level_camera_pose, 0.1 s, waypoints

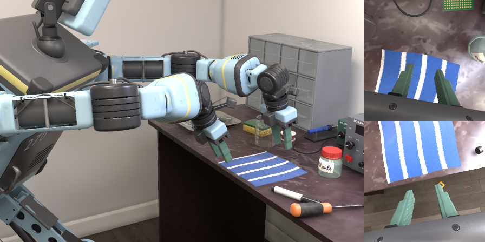R 114 505 1216, 41 88 23, 48 0 -88, 38. L 303 507 1316, 22 97 12, 48 0 -88, 38. Camera 1327, 0 32 95, 100 0 0
R529626554541588523548500412038 L576627579522597512548500412038

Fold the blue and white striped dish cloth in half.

R531628555546585526549500413038 L576628579528595516548500412038
